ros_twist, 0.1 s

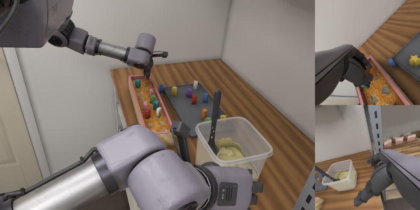R 393 -232 297, 4 73 -68, 99 -12 -7, 96, tips 15 -12 123, 26 105 124, 5 106 125, -16 106 122, -40 102 103. L 257 523 108, -1 2 -100, 4 -100 -2, 14, tips 15 -33 124, 22 -62 125, 5 -62 125, -12 -43 56, -28 -40 51. Base. Camera 255 -588 698, 4 83 -56, 100 -3 3

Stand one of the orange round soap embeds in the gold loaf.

right_twist: {linear: {x: 0.000, y: 0.000, z: 0.000}, angular: {x: 0.00, y: 0.00, z: 0.00}}
right_gripper: {position: 0.096}
right_thumb: {thumb_x: 0.000, thumb_y: 0.000, thumb_z: 0.000}
right_index: {index_x: 0.000, index_y: 0.000, index_z: 0.000}
right_middle: {middle_x: 0.000, middle_y: 0.000, middle_z: 0.000}
right_ring: {ring_x: 0.000, ring_y: 0.000, ring_z: 0.000}
right_little: {little_x: 0.000, little_y: 0.000, little_z: 0.000}
left_twist: {linear: {x: 0.000, y: -0.003, z: -0.040}, angular: {x: 0.00, y: 0.00, z: 0.00}}
left_gripper: {position: 0.000}
left_thumb: {thumb_x: 0.000, thumb_y: 0.000, thumb_z: 0.000}
left_index: {index_x: 0.000, index_y: 0.000, index_z: 0.000}
left_middle: {middle_x: 0.000, middle_y: 0.000, middle_z: 0.000}
left_ring: {ring_x: 0.000, ring_y: 0.000, ring_z: 0.000}
left_little: {little_x: 0.000, little_y: 0.000, little_z: 0.000}
cmd_vel: {linear: {x: 0.000, y: 0.000}, angular: {z: 0.00}}
